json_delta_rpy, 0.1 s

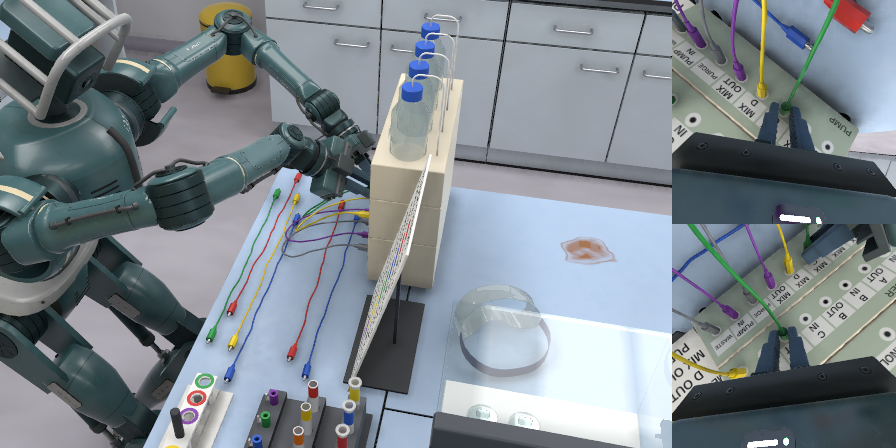R 562 164 158, 70 36 -62, 0 86 50, 14. L 564 293 75, 70 -35 -62, 1 87 -49, 16. Base. Camera 770 -1015 1048, -18 75 -64, 97 23 0

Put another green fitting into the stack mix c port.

{"right": {"position": {"x": -0.7, "y": 0.3, "z": 0.3}, "grip": 0.25}, "left": {"position": {"x": -1.0, "y": -0.6, "z": -0.2}, "grip": 0.25}}
